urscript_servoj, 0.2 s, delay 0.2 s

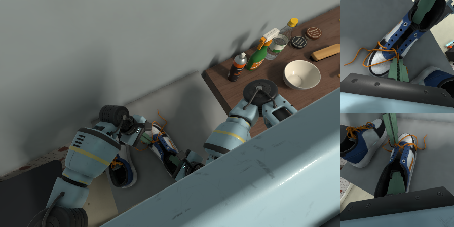R joints 91 24 -99 137 -161 93 89, 380 -13 85, 64 27 -72, 38 -92 0, 0. L joints 109 11 -99 67 -67 86 -96, 502 27 85, -37 -12 -92, -49 87 8, 3. Torso joints 440. Base. Camera 307 -37 744, 33 -11 -94, -59 -80 -11
servoj([1.5916, 0.4215, -1.7294, 2.3877, -2.8069, 1.6150, 1.5563]) # right
rq_move(255) # right
servoj([1.9095, 0.1918, -1.7281, 1.1675, -1.1770, 1.5077, -1.6735]) # left
rq_move(248) # left
set_torso([0.440])
set_base([0.000, 0.000, 0.0000])

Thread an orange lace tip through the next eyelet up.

servoj([1.5887, 0.4218, -1.7315, 2.3867, -2.8079, 1.6122, 1.5585]) # right
servoj([1.9059, 0.1833, -1.7242, 1.1401, -1.1779, 1.5238, -1.7249]) # left
rq_move(241) # left
set_base([0.000, 0.000, 0.0001])
